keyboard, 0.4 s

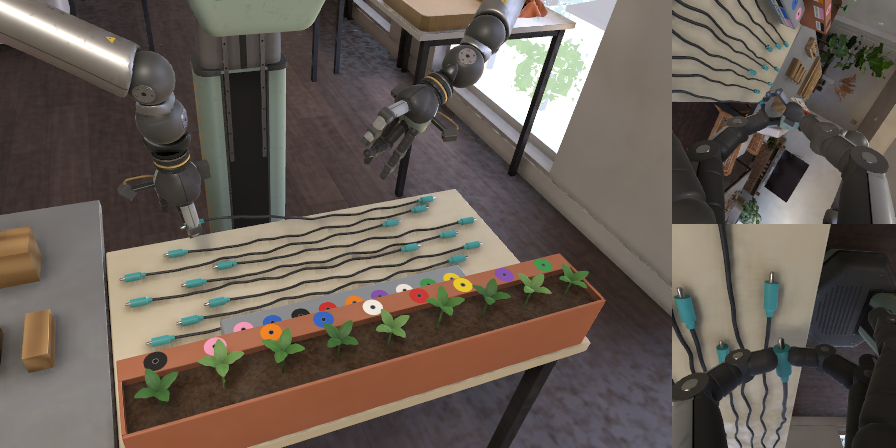R -230 657 754, 6 100 6, -49 -3 87, 6, tips 0 -14 128, 23 78 145, 0 10 130, -23 78 145. L 94 495 813, -72 43 -55, -16 -87 -48, 27, tips 0 23 145, 23 -102 129, 0 -21 146, -23 -102 129. Base. Camera 711, 4 64 77, 100 -7 0

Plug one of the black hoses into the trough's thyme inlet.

R> a13 r29 s20 i6 q13 l6 x6 L> a94 f2 s17
